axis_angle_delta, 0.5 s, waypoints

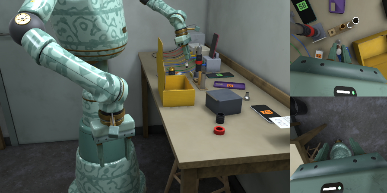R 245 -559 893, 0 -2 -100, -84 -55 1, 66. L 416 283 975, 28 -8 -96, -30 -95 -1, 15. Base. Camera 453 -1152 1346, -18 90 -39, 98 18 -3

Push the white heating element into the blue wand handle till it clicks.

right position: 0.0 0.0 0.0
left position: -7.2 -2.8 2.6; rotation: -0.01 0.03 -1.00 21.7; gripper: 0.0
base: 0.0 0.0 0.0
